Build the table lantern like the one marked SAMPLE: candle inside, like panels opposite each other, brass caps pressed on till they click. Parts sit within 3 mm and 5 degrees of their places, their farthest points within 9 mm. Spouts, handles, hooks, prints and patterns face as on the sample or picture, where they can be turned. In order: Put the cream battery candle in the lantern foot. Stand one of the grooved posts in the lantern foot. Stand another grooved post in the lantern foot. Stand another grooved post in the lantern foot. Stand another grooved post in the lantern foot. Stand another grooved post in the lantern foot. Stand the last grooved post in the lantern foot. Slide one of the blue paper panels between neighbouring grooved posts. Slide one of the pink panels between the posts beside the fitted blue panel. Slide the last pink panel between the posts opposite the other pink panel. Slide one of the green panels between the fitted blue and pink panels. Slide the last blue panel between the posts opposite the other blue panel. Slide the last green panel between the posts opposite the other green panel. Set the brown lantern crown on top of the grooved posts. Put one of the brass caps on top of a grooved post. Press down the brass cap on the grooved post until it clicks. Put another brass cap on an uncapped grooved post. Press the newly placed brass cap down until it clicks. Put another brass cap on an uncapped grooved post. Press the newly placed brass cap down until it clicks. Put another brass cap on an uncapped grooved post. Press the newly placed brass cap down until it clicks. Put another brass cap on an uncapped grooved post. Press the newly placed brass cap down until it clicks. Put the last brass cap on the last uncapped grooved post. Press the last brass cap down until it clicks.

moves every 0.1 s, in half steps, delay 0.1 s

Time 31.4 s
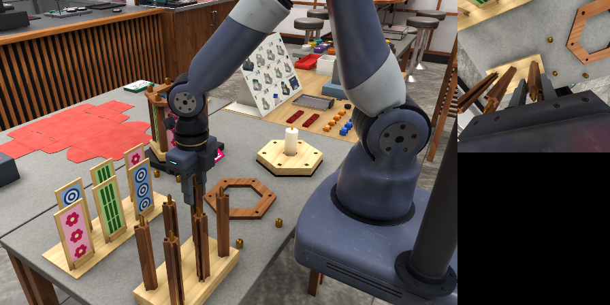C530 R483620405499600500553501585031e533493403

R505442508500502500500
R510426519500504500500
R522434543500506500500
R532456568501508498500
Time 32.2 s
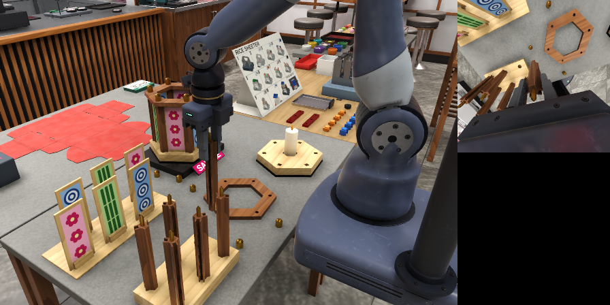C530 R492603424499600499560501580031e551486407

R548500599503512499500
R546500599502512501500
R544500598500510500500
R546500599501510498500
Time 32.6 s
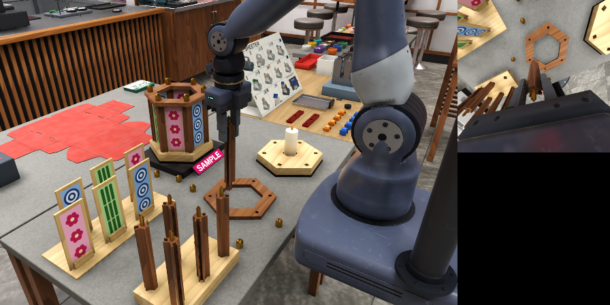C530 R502603446499600500566501575031e554486414

R546500599503510499500
R548500599503512499500
R547500601503512499500
R544500598500510500500
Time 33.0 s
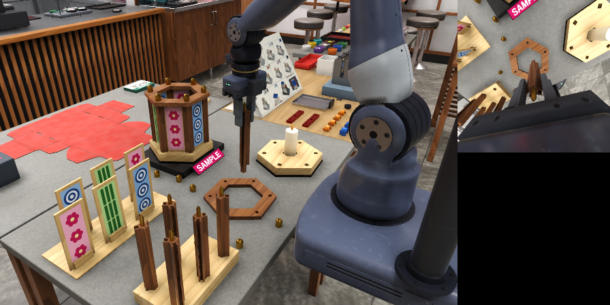C530 R512603467499600500572500569031e555487422

R544502598500510500500
R546502599503510499500
R546500599503510499500
R546498599500512500500
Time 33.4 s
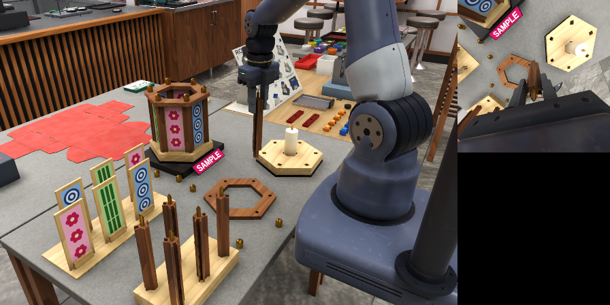C530 R521603488499600500577500563031e556491433

R546500599500512500500
R547500597503510499500
R545502596503510499500
R542504593500510500500
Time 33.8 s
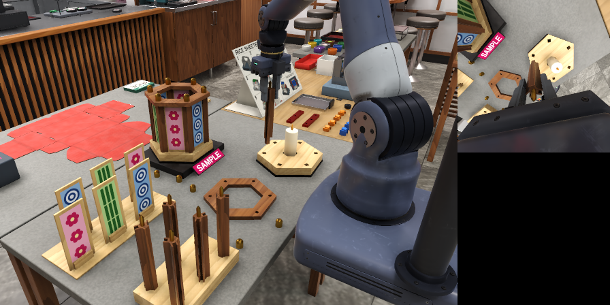C530 R531603510500600500582500557031e557496445

R537518578500510500500
R528532556502508501500
R515532529
R506524511
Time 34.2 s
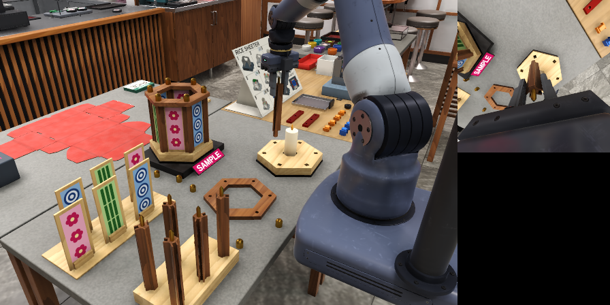C530 R539607527500600500586500551031e559504457

R502516501
R501508498
hold
R499500497
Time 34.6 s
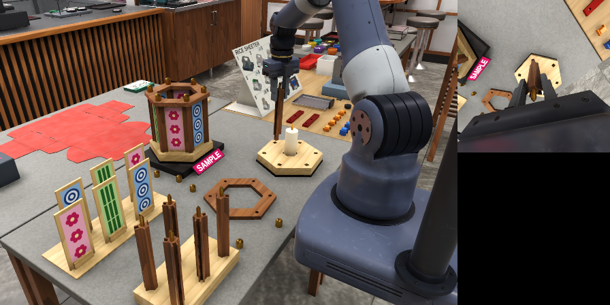C530 R540611529500600501586500550031e559506460

hold
hold
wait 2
R501498496
R500498496
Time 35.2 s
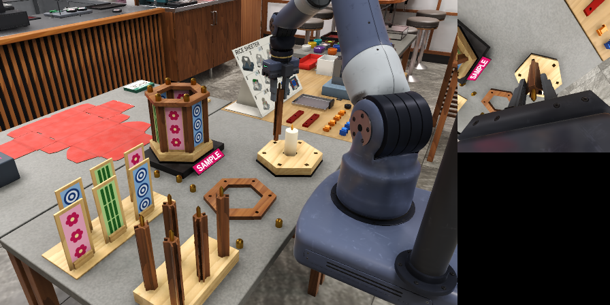C530 R540611529500600501586500550031e559506460

hold
hold
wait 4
R500502500501502498500
R497508501
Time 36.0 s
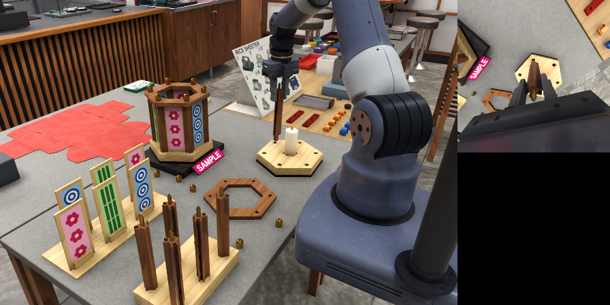C530 R539611528500600501586500550031e559506460

R497512501
R500512500
R501514498
R501518498
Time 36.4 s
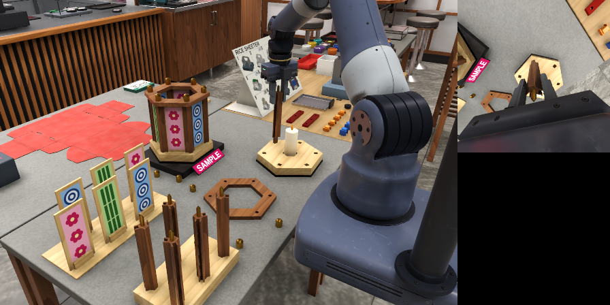C530 R539614529500600501587499550031e558507461

R503526499
R503532499
R503534499
R501530498
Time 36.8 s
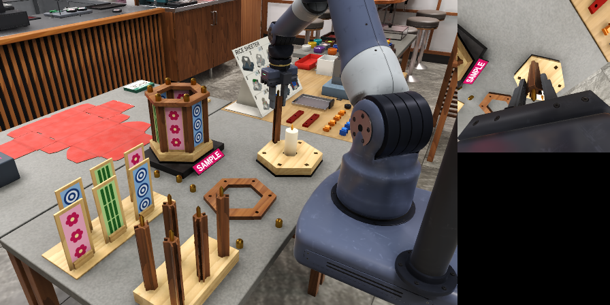C530 R539618529500600501587500550031e558509463

R501522498
hold
hold
R501506498
R501500498500500500513
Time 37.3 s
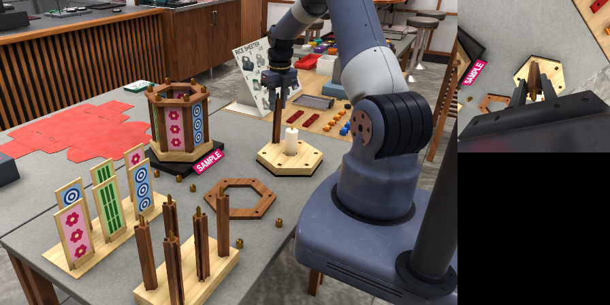C530 R539620529500600501587500550031e557510464

R501498498
hold
hold
hold
hold
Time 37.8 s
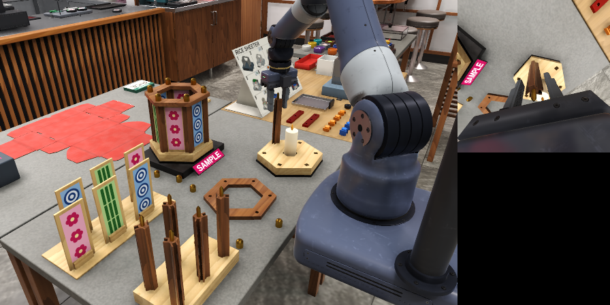C530 R539619529500600501587500550044e558510463

R501482498
R501460498
R501430498
R501410496500500500506
R497408486500498500500
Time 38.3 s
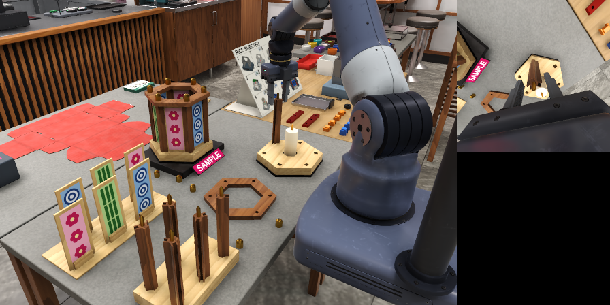C530 R539611529500600501587500550044e558507460

R491424469500494500500
R481456443500492500500
R474484422498492499500
R469500407498492499500
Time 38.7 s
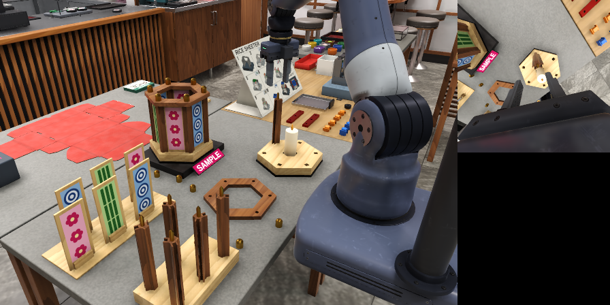C530 R537596522500600501585499553050e560498450

R466502399500492500500
R465502395500490500500
R465502395500490500500
R464502392500490500500
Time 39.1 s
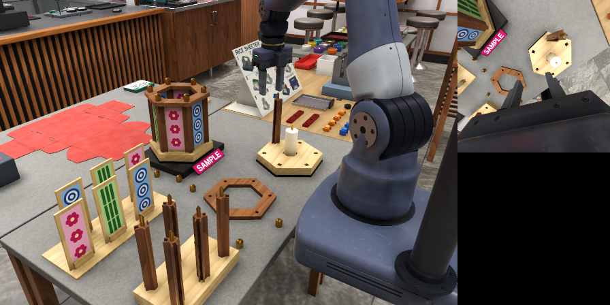C530 R529596501500600501581499558050e559491436

R464502392498490499500
R467502395497490501500
R465502395499490502500
R466502397500490500500
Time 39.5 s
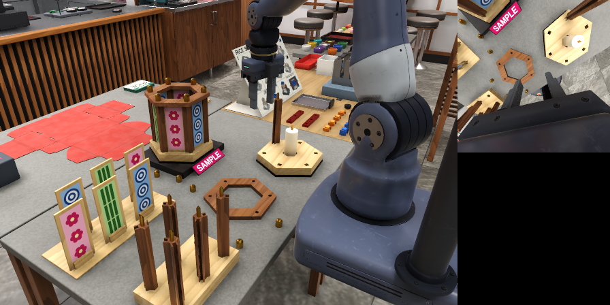C530 R522597478500600501577499564050e560486422

R464502397498490499500
R464502397497490501500
R464502397499490502500
R464504397499490502500
